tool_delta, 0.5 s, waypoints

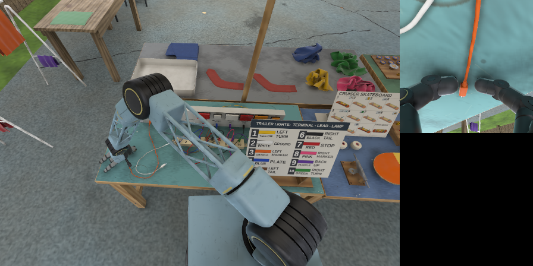R -467 1055 524, -24 94 25, -81 -6 -58, 23, tips 0 -24 157, 30 125 157, 0 22 160, -30 123 159. Base. Head -2 57. Camera 1911, 0 83 55, 100 0 0

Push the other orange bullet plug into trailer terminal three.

R499500502500500500486t500505501m500491500r500502498 B500500500 E500500
